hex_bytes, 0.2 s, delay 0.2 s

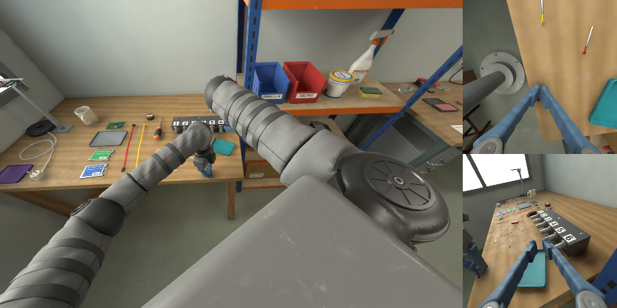R -15 504 583, -91 34 24, 26 0 97, 12. L -108 609 379, 0 100 1, 30 -1 95, 0. Camera 621, 0 78 63, 100 0 0

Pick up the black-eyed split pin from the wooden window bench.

800800800800800800E708087B2800800800800FFF
